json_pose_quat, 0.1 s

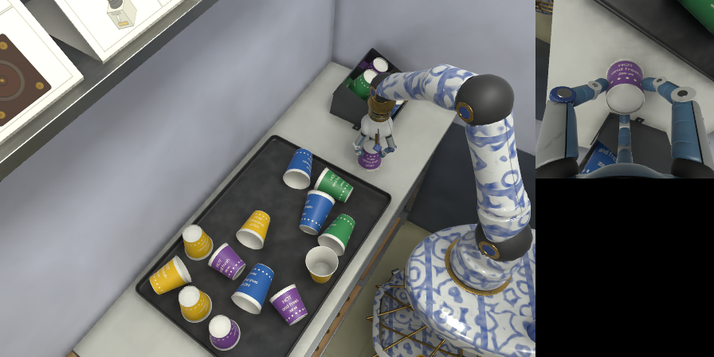R 338 -330 74, 0 0 -100, 88 -47 0, 55, tips 0 -35 147, 31 18 147, -31 18 147. Base. Camera 439 492 1111, 16 -54 -83, -98 -17 -7
{"arm": {"position": [0.338, -0.330, 0.074], "rotation": [0.000, 0.859, 0.512, -0.002], "gripper": 0.055, "thumb": [0.000, -0.035, 0.147], "index": [0.031, 0.018, 0.147], "middle": [-0.031, 0.018, 0.147]}, "base": [0.000, 0.000, 0.000]}

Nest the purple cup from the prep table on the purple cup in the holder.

{"arm": {"position": [0.336, -0.338, 0.108], "rotation": [0.006, 0.868, 0.497, 0.000], "gripper": 0.038, "thumb": [0.000, -0.028, 0.145], "index": [0.022, 0.013, 0.144], "middle": [-0.022, 0.013, 0.144]}}
